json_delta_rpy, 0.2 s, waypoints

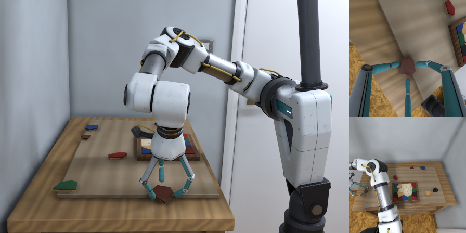R 457 105 35, -1 -42 -91, -81 -53 25, 57, tips 0 -35 199, 30 18 200, -30 18 199. Base. Camera 550 1040 476, -12 -96 -25, -99 11 4

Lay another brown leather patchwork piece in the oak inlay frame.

{"arm": {"position": {"x": 1.1, "y": -4.7, "z": -9.0}, "rotation": {"roll": 0.2, "pitch": -0.3, "yaw": -0.1}, "thumb": {"thumb_x": 0.0, "thumb_y": 0.1, "thumb_z": 0.0}, "index": {"index_x": 0.2, "index_y": 0.2, "index_z": 0.0}, "middle": {"middle_x": 0.3, "middle_y": -0.1, "middle_z": 0.0}}, "base": {"forward": -0.1, "left": 0.0, "turn_left": 0.0}}
